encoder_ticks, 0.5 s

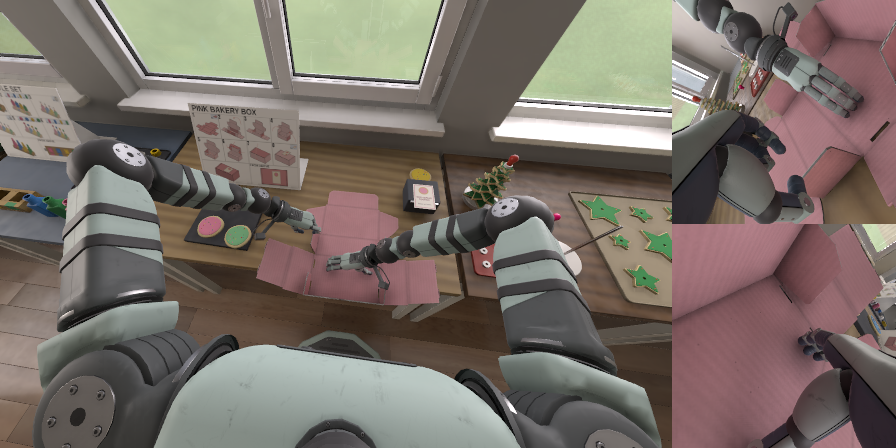R joints 88 15 36 95 -1 -2 -105, 389 -1 -1, 2 2 -100, -2 100 2, 81, tips 13 -31 89, 18 110 90, 3 108 92, -11 111 88. L joints 106 34 22 95 -16 -24 -110, 470 142 97, 11 -15 -98, 0 99 -15, 16, tips 14 -19 91, 14 -59 92, 6 -37 62, -8 -34 55. Torso joints 755. Base. Head 7 58. Camera 120 9 734, 52 7 -85, 12 -99 0
3047,2215,2460,3128,2031,2027,858,81,13,-31,89,18,110,90,3,108,92,-11,111,88,3257,2432,2293,3134,1870,1777,794,16,14,-19,91,14,-59,92,6,-37,62,-8,-34,55,755,0,0,2048,2129,2708

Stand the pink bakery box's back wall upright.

3049,2201,2455,3121,2060,2034,874,81,13,-31,89,17,110,90,2,93,99,-11,111,88,3146,2383,2339,3009,1857,1779,794,16,14,-20,91,14,-58,92,6,-37,61,-8,-34,55,752,0,0,2048,2129,2708
